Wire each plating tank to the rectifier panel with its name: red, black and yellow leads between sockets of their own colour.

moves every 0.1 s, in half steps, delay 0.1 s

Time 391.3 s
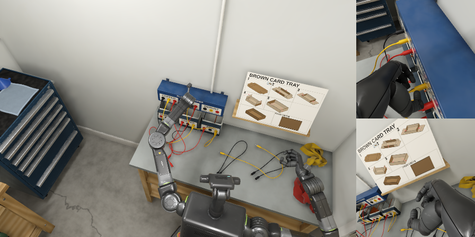C554 R627810411428542556561501579010t517529606i518564608m506543574r490540566l478539559e669836304 L507842518549582530586460470010t517471606i517435608m506456574r490459563l478460558e462812433

L475478418
L474478405r500501501l500501501
L475480404
L476484414r500501501
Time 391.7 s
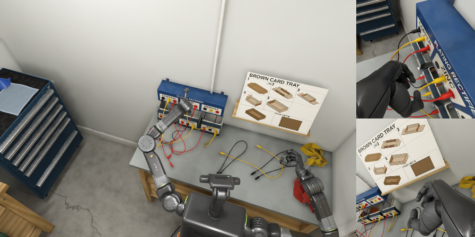C554 R627810411428542556561501579010t517529606i518564608m506543574r490540566l478539559e669836304 L502838502549582530586460470010t517470606i517435608m506456574r490459565l479461559e449809427

L482488432
L488490451
L493494471
L496496487
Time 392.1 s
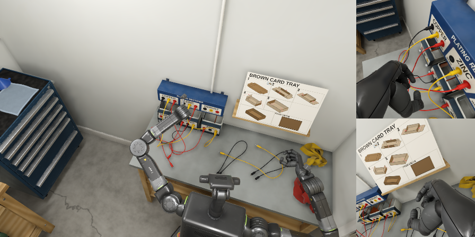C554 R627810411428542556561501579010t517529606i518564608m506543574r490540566l478539559e669836304 L499836490549582530586460470010t517470606i517435608m506456574r490460566l478461560e440810422

hold
hold
hold
L503502495500508500500t499506501i499495500
L508506490501516501500t499512502i499489500
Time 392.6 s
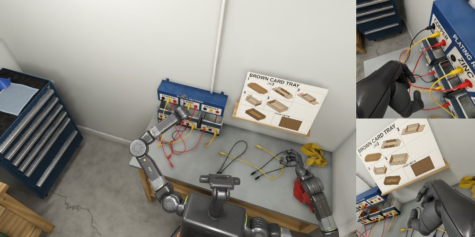C554 R627810411428542556561501579010t517529606i518564608m506543574r490540566l478539559e669836304 L499835489549582530586459470010t517470606i517435608m506456574r490460566l478461560e439810421

L514510482503528503500t498515504i498486503e486502491
L520514477503538503500t498511502
L524518470504548504500t499506501
L527522467504554504500
